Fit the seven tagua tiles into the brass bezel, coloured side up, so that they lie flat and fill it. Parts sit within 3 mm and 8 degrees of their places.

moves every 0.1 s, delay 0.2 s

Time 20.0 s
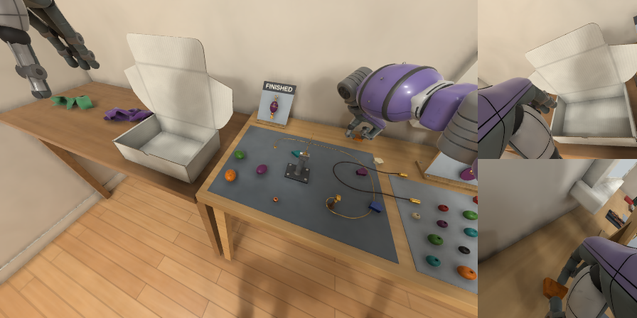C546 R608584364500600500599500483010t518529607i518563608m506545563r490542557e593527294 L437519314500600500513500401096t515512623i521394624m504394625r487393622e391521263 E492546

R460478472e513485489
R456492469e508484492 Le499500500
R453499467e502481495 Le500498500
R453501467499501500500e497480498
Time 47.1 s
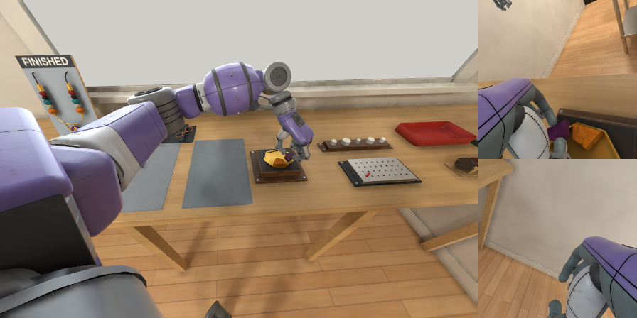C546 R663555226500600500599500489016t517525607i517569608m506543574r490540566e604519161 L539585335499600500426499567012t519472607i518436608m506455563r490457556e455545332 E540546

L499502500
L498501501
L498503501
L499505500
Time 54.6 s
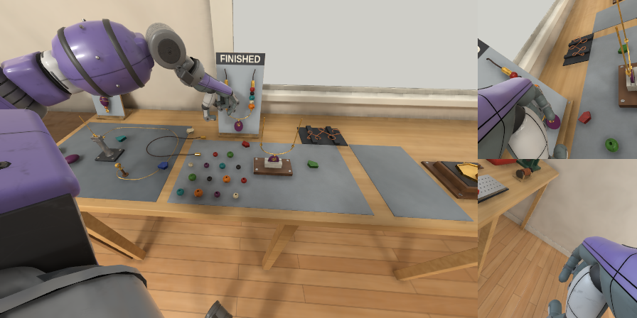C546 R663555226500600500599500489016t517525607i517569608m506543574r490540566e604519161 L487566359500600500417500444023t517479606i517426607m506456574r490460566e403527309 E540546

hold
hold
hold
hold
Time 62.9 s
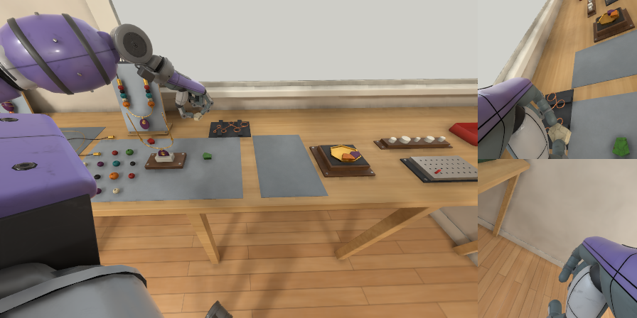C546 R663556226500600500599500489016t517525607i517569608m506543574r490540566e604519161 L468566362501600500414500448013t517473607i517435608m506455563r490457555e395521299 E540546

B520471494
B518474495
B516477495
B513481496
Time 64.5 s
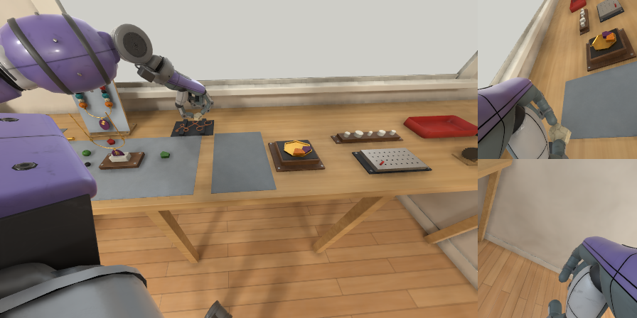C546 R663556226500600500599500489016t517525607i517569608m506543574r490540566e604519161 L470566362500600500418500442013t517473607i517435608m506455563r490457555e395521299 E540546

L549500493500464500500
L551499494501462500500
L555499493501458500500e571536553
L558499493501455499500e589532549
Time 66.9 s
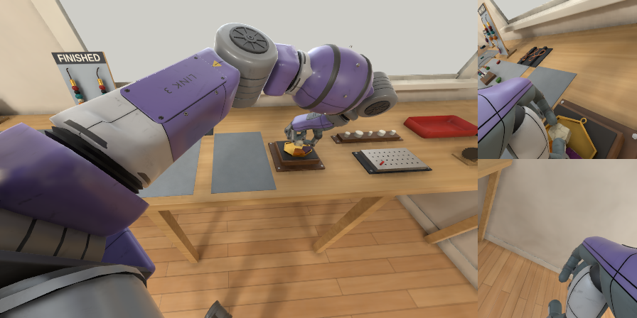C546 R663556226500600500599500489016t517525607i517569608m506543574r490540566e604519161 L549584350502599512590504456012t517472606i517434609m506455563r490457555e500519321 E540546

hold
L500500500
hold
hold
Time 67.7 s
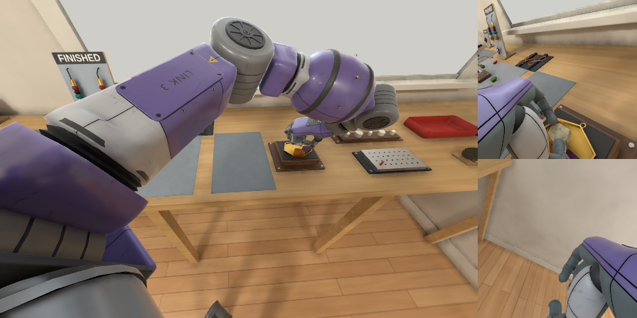C546 R663556226500600500599500489016t517525607i517569608m506543574r490540566e604519161 L549584350505597524590506457013t517472607i518435609m506455563r490457555e500519322 E540546

L499504500
L500505500
L500505500
L500504500
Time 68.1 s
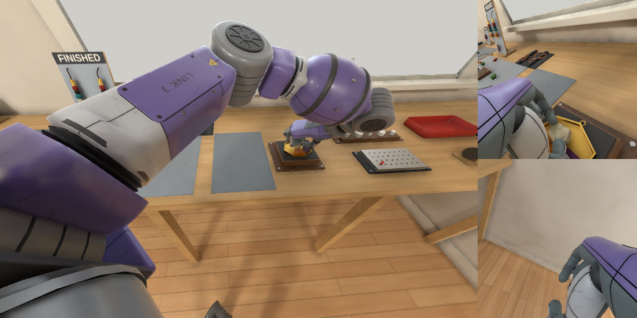C546 R663556226500600500599500489016t517525607i517569608m506543574r490540566e604519161 L549586350505597524590506457013t517472607i518435609m506455563r490457555e500520322 E540546

L501503499
L501501497
hold
Lt500497498i501506497
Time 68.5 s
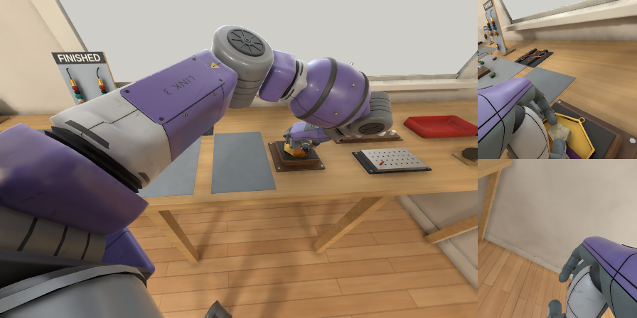C546 R663556226500600500599500489016t517525607i517569608m506543574r490540566e604519161 L549587350505597524590506457013t517472606i518435609m506455563r490457555e500521322 E540546

Lt500499499i500502499
Lt500501500i500499500
Lt500502500
Lt500503500i500498500
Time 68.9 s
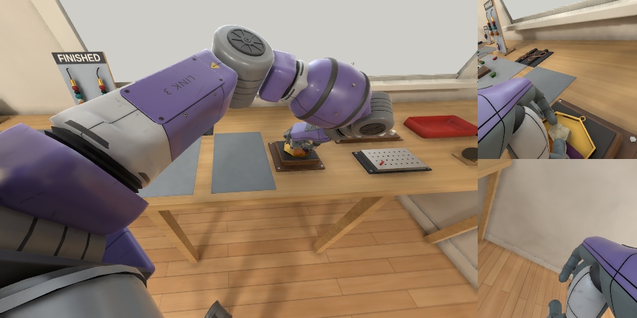C546 R663556226500600500599500489016t517525607i517569608m506543574r490540566e604519161 L549587350505597524590506457013t517473606i518434609m506455563r490457555e500521322 E540546

Lt499505500i499494500m500501504r500502504
Lt499503500i499495499m500502507r500503506
Lm500502507r500502507
Lm500500506r500501506
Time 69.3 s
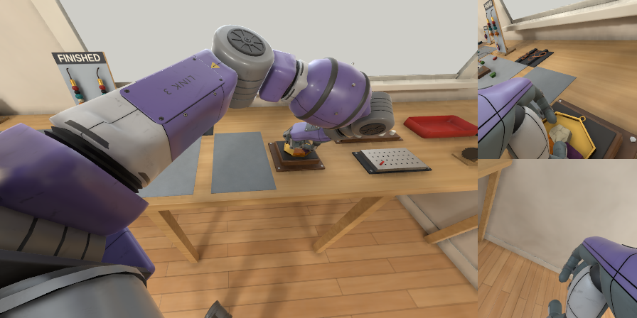C546 R663556226500600500599500489016t517525607i517569608m506543574r490540566e604519161 L549587350505597524590506457019t517477606i517429608m506457568r490459560e500521322 E540546

Lm500499504r500500504
Lm500499503
Lr500500501
Lr500500501
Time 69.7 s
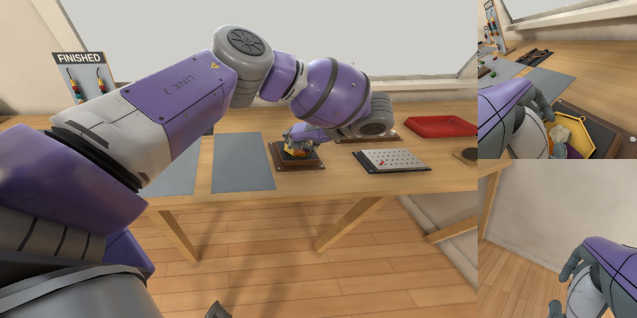C546 R663556226500600500599500489016t517525607i517569608m506543574r490540566e604519161 L549587350505597524590506457020t516477606i517429608m506456574r490460565e500521322 E540546

L500500500498500500500
L501495502487500503500
L501491504477500505500t500497500i500503500
L504493502481500504500t501495500i501505500
L505498499i501505500
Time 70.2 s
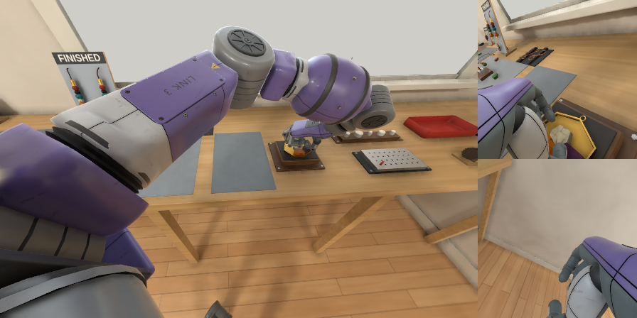C546 R663556226500600500599500489016t517525607i517569608m506543574r490540566e604519161 L550585350501600506590502456019t516477606i517429608m506456574r490460566e501521321 E540546

L504500498i501505500
Li500505500
Lt500499500i500505500
Lt500497500i500505500
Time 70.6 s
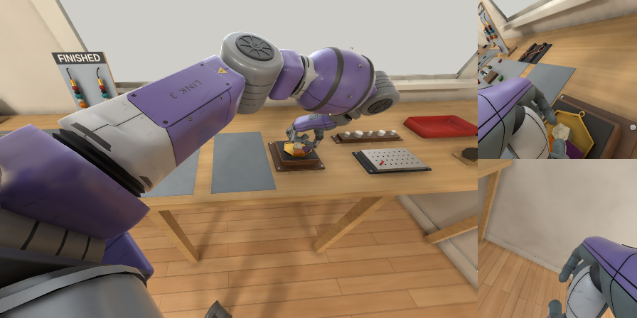C546 R663556226500600500599500489016t517525607i517569608m506543574r490540566e604519161 L551585349500600500590500456011t517472606i518436608m506456574r490460566e504522319 E540546

Lt500496500i501505500
Lt500496500i501505500
Lt500496500i500505500
Lt500497500i500505500
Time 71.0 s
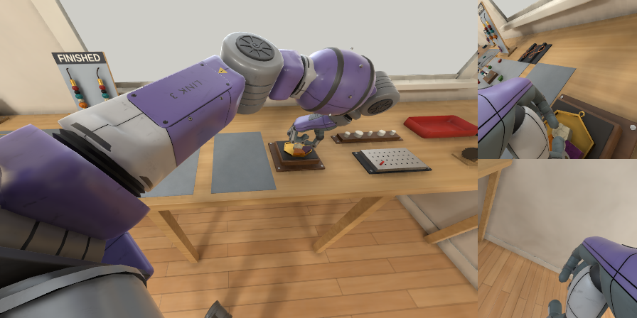C546 R663556226500600500599500489016t517525607i517569608m506543574r490540566e604519161 L551585349500600500590500456004t517468607i519442608m506456574r490460566e503522319 E540546

Lt500497500i500505500
Lt500497500
Lt500497500
Lt500496500
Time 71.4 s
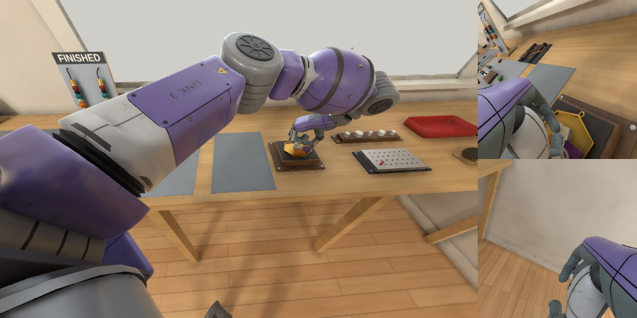C546 R663556226500600500599500489016t517525607i517569608m506543574r490540566e604519161 L551585349500600500590500456000t517464607i519448608m507456574r490460566e503522319 E540546

L500502500t500496500
L500504500t500495500
Lt500499499i500502499
L500501500t501498498i501504498m500500498r500500498
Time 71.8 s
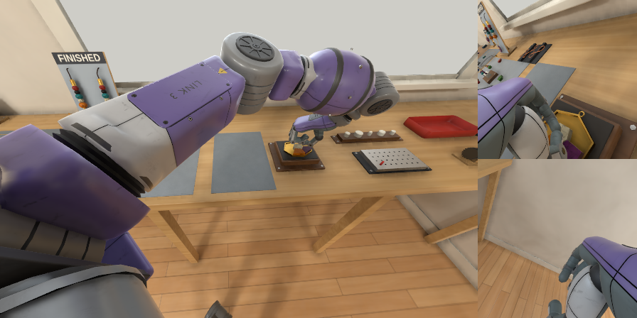C546 R663556226500600500599500489016t517525607i517569608m506543574r490540566e604519161 L551586349500600500590500456000t517460607i519448609m507456574r490460566e504523319 E540546

Lm500500497r500500497
Lm500500497r500500497
Lt500498499m500500497r500500497
L500501500r500499498
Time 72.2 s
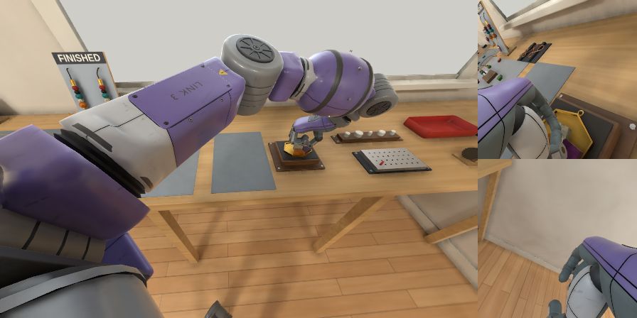C546 R663556226500600500599500489016t517525607i517569608m506543574r490540566e604519161 L551586349500600500590500456000t518461606i520449608m507456570r490459562e504523319 E540546

Lm500500498
L500502500
L500502500r500500499
L500502500i500502499
L500502500
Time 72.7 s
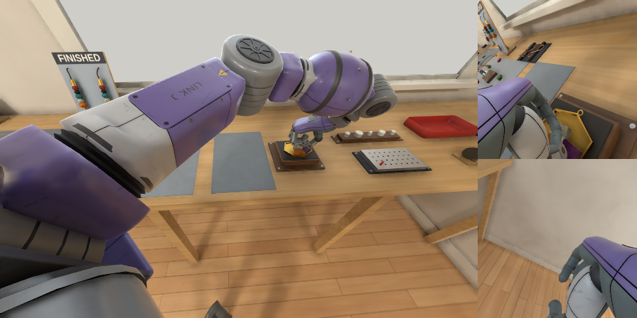C546 R663556226500600500599500489016t517525607i517569608m506543574r490540566e604519161 L551586349500600500590500456000t518461606i520449608m507456568r490459561e504523320 E540546

L499502501i500501499
L499502501
L499502501t500499499
L499502500
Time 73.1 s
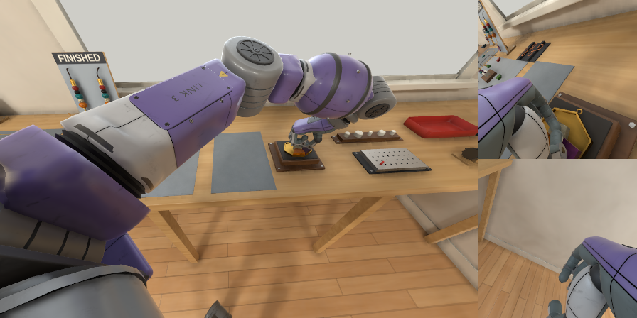C546 R663556226500600500599500489016t517525607i517569608m506543574r490540566e604519161 L551587349500600500590500456000t517461606i519449608m507456568r490459560e503524320 E540546

L499502500
L499502500
L499502501
L499502501
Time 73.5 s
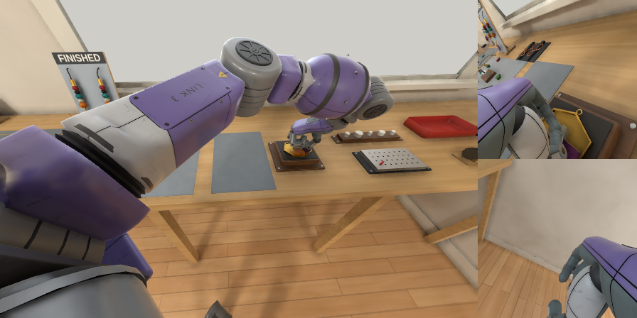C546 R663556226500600500599500489016t517525607i517569608m506543574r490540566e604519161 L550588350500600500590500456000t517461606i519450607m507456568r490459560e503524320 E540546

L498502501t500498499
Li500501500
Lt500497499i500502500
hold
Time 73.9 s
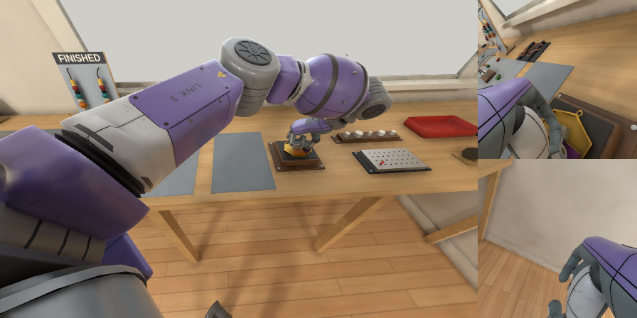C546 R663556226500600500599500489016t517525607i517569608m506543574r490540566e604519161 L550588350500600500590500456000t517461606i519450607m507456568r490459560e503524320 E540546

hold
Lt501497499
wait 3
L500497500t500498500i500500499r500500501
L500492499t500499500i500498500m500500502r500501503
L500486496499500499500t500505500i499491500r500501505
L500483492t500512501i498485501m500500502r500501505
L500488494500500500500t500514499i498482500m500500502r500500503
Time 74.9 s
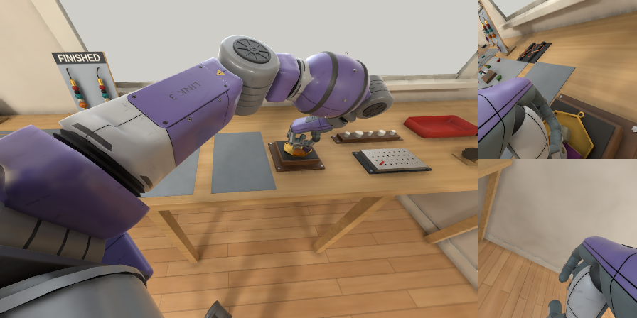C546 R663556226500600500599500489016t517525607i517569608m506543574r490540566e604519161 L550586349500600500590500456000t517461606i519448607m507456569r490459562e502522321 E540546

Lt499511500m500500502
L500500500t499507500m500500503
hold
L499501501
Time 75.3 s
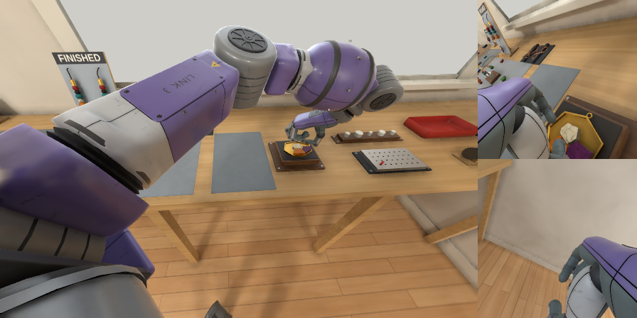C546 R663556226500600500599500489016t517525607i517569608m506543574r490540566e604519161 L550582348500600500590500456018t517475606i517429607m507457572r490460566e501520321 E540546

L498509504
L496516507
L497513506
hold
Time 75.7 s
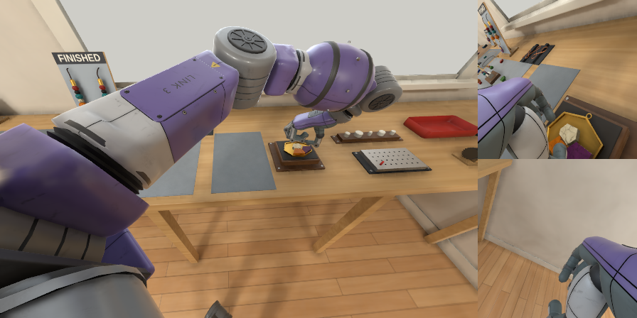C546 R663556226500600500599500489016t517525607i517569608m506543574r490540566e604519161 L549585349500600500590500456021t516478606i517428607m507457574r490460566e501522321 E540546

L500500500
Lt501497500i500502501
Lt501495500i500504501
Li500505500
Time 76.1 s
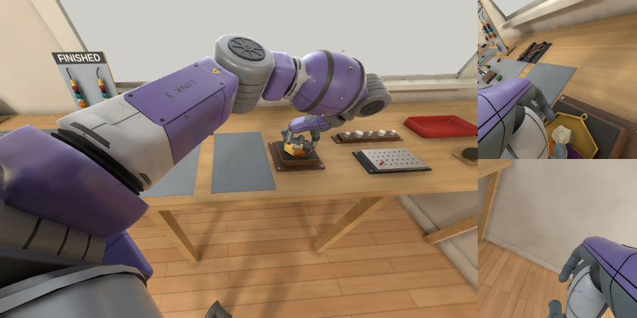C546 R663556226500600500599500489016t517525607i517569608m506543574r490540566e604519161 L548586350500600500590500456021t516478606i517428607m507456574r490460566e501523321 E540546

Li500505500
Li501505500
Lt500499500i501505500
Lt500498500i501505500
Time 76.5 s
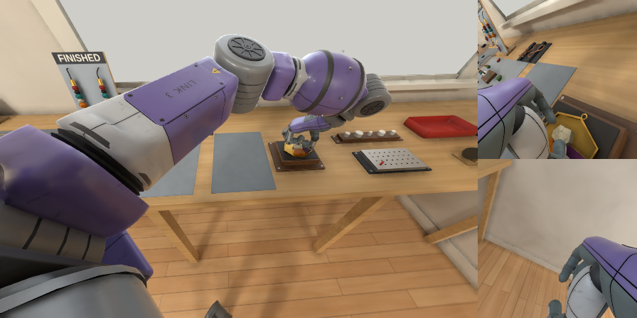C546 R663556226500600500599500489016t517525607i517569608m506543574r490540566e604519161 L548586350500600500590500456013t517473607i517434608m507456574r490460566e501523321 E540546

Lt500497500i500505500
Lt500496500i500505500
Lt500496500i500505500
Lt500496500i501505500
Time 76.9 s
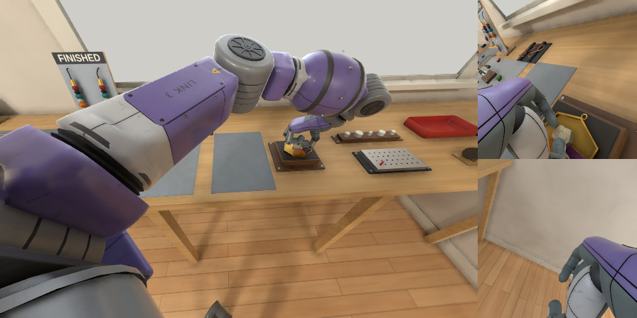C546 R663556226500600500599500489016t517525607i517569608m506543574r490540566e604519161 L548586350500600500590500456007t517470607i518440608m507457574r490460566e501523321 E540546

Lt500496500i501505500
Lt500496500i500505500
Lt500497500
Lt500497499i500502499
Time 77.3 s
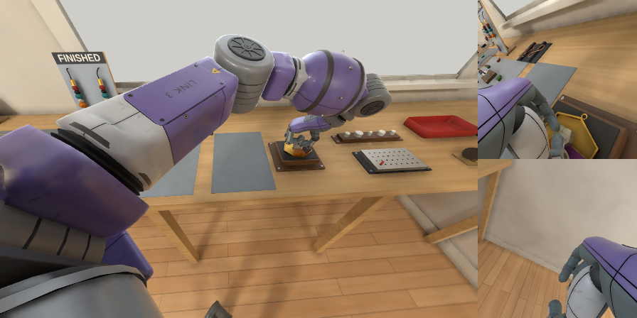C546 R663556226500600500599500489016t517525607i517569608m506543574r490540566e604519161 L548586350500600500590500456000t517465607i519447608m507456574r490460566e501523321 E540546

Lt500497499
Lt500496500
L500502500t500496500
L500503500t500495500
Lt501498498i501503498m499500499r500500499
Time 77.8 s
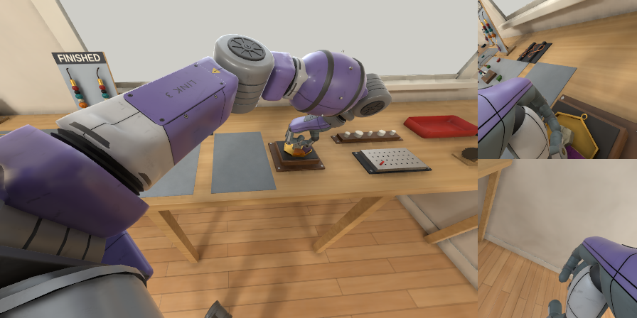C546 R663556226500600500599500489016t517525607i517569608m506543574r490540566e604519161 L548586350500600500590500456000t517461607i519448608m507457574r490460566e501523321 E540546

L500501500m500500497r500500497
hold
Lt500498499i500503499m500500497r500500497
Lm500500497r500500497
Lr500499498
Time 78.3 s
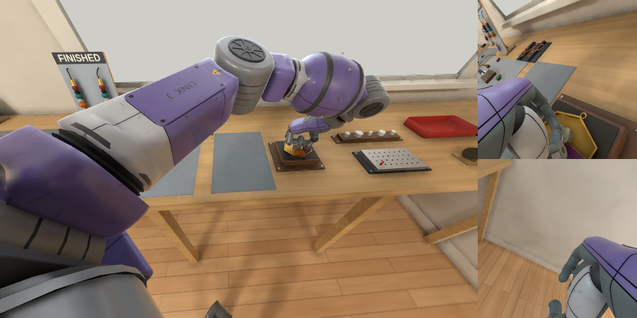C546 R663556226500600500599500489016t517525607i517569608m506543574r490540566e604519161 L548587350500600500590500456000t518460606i520449607m507456571r490460564e501523321 E540546

L500501500
L500502500i500502499r500499499
L500502500
L501502500t500498499i500501499
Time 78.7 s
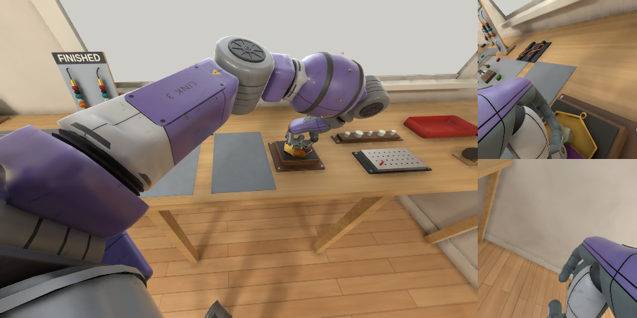C546 R663556226500600500599500489016t517525607i517569608m506543574r490540566e604519161 L548587350500600500590500456000t517461606i519449608m507456568r490459561e501524321 E540546

hold
L501502500500501500500
L501502500500502500500
L501502500500503500500
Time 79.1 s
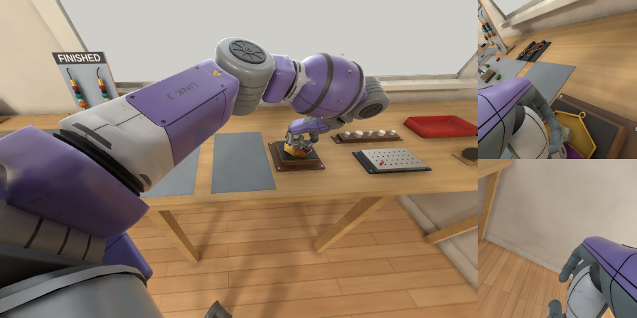C546 R663556226500600500599500489016t517525607i517569608m506543574r490540566e604519161 L549588350500600500590500456000t517461606i519449607m507456568r490458560e501524321 E540546

hold
L501501499499502500500
L502502499499502500500
L502502499500503500500i501502499
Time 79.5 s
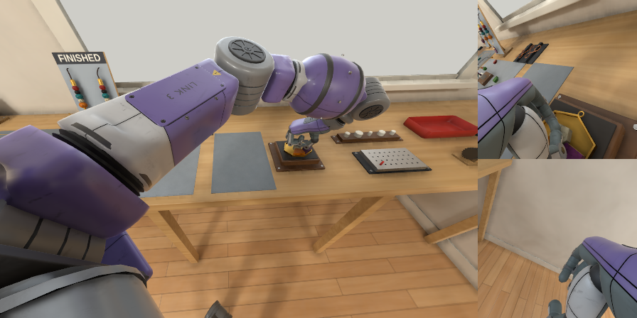C546 R663556226500600500599500489016t517525607i517569608m506543574r490540566e604519161 L549588350500600500588500453000t517460606i519449607m507456568r490458560e501524322 E540546

Lt501498499
Li500502500
L501501500
hold
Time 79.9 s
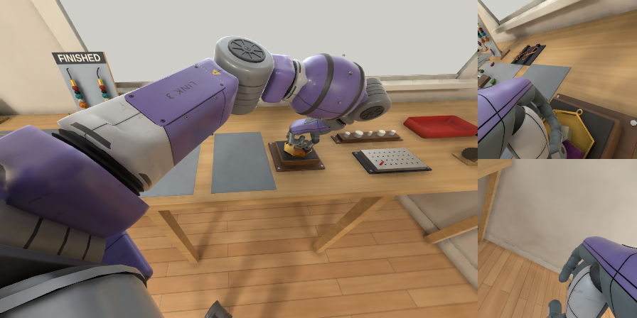C546 R663556226500600500599500489016t517525607i517569608m506543574r490540566e604519161 L550588349500600500587500451000t517460606i520449607m507456568r490458560e501524322 E540546

L500502500
hold
hold
hold
L500497499
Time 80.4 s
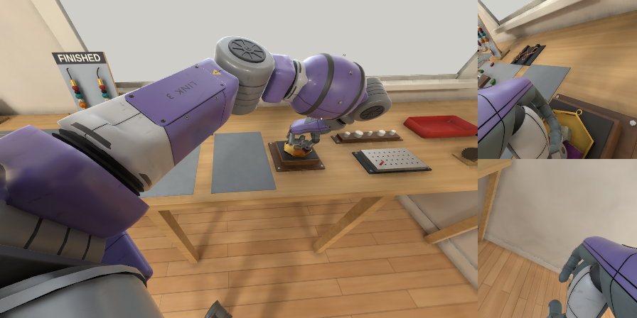C546 R663556226500600500599500489016t517525607i517569608m506543574r490540566e604519161 L550588350500600500587500451000t518461606i519450607m507456568r490458560e501524321 E540546

L500492499i500501500m500500501r500501501
L500486496t500503500i499495500m500500502r500501503e499487499
L499483492t500511501i498485500m500500505r500501505e501481498
L500488494t499514500i498482500m500500505
L500496498t499511499i498485500m500500502
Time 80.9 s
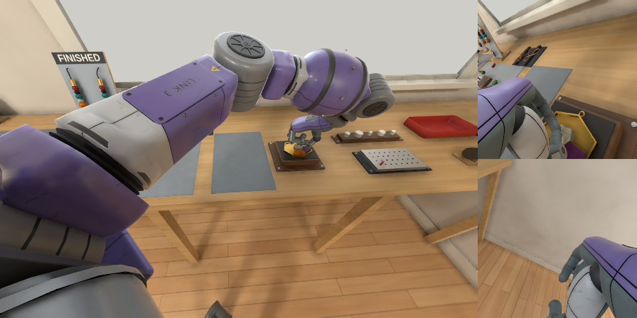C546 R663556226500600500599500489016t517525607i517569608m506543574r490540566e604519161 L550583348500600500587500451000t518464606i518443608m507457571r490460563e500519321 E540546

L500501500499500501500t499508500i499493500m499500501r500500501
hold
Lm500500501
L500498500t500503500i500497500
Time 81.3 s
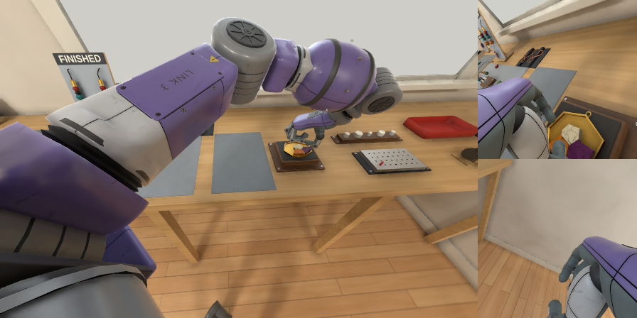C546 R663556226500600500599500489016t517525607i517569608m506543574r490540566e604519161 L550582347500600499587500451019t516477606i517429608m506457574r490460566e501518321 E540546

L500491500
Re500500501 L498482501501501500500i500498500e496484500
L487469509501507499500e482470504
L473461518500515500500
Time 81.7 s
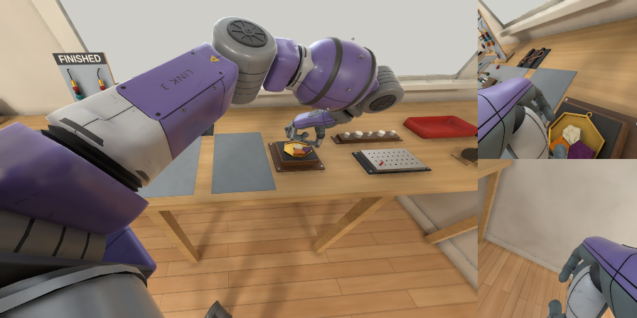C546 R663556226500600500599500489016t517525607i517569608m506543574r490540566e604519161 L550580347500600499587500450023t517480606i517426608m506457574r490460566e500516321 E540546

L459470527499522500500
L451486533499527500500
L450497533500527500500
L457499529500524500500
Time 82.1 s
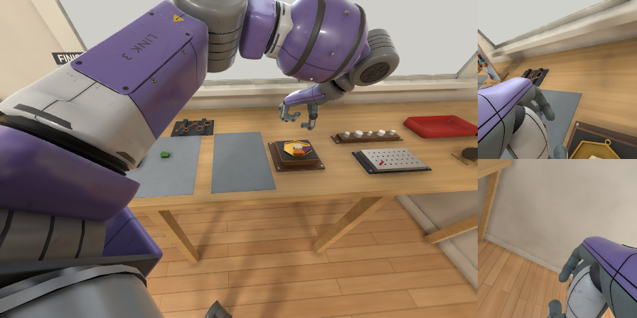C546 R663556226500600500599500489016t517525607i517569608m506543574r490540566e604519161 L537566356500600500572500431024t517480606i517426608m506457574r490460566e479504327 E540546

L475500516500515500500
L491500506
hold
hold
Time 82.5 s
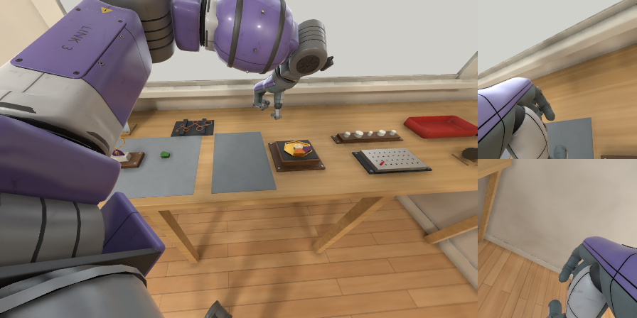C546 R663556226500600500599500489016t517525607i517569608m506543574r490540566e604519161 L522566365500600500549500413024t517480606i517426608m506457574r490460566e462505330 E540546

hold
B498502500
B496505500
B493509500
